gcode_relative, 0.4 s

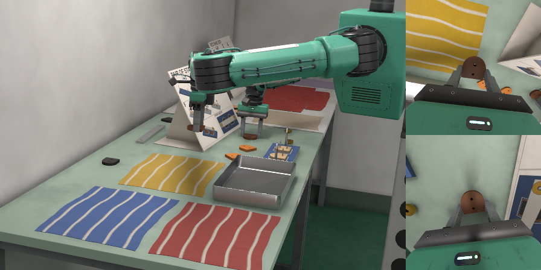R 499 -227 12, 1 0 -100, 99 15 1, 52. L 563 153 117, 0 -1 -100, 20 -98 1, 52. Base. Camera -162 1934 614, 36 -90 -26, -92 -38 6

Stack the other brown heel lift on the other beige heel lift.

T1 G91 G1 X0.0 Y0.0 Z0.0 A0.0 B0.0 C0.0 S37.0
T2 G91 G1 X-78.7 Y-41.8 Z1.3 A0.3 B-0.2 C-1.3 S36.8
